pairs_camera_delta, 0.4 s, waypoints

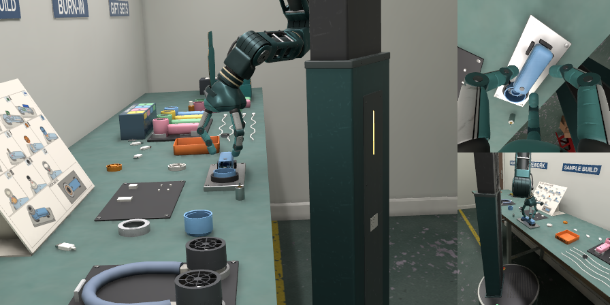R -2 -11 1492, 6 98 21, 100 -5 -5, 56, tips 0 -36 153, 32 18 152, -31 18 153. Base. Camera 379, -5 -98 -21

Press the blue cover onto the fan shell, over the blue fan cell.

position x=+2 y=+0 z=+1 grip=-1 thumb thumb_x=+0 thumb_y=+0 thumb_z=+0 index index_x=+0 index_y=+0 index_z=+0 middle middle_x=+0 middle_y=+0 middle_z=+0 | base forward=+0 left=+0 turn_left=+0.0
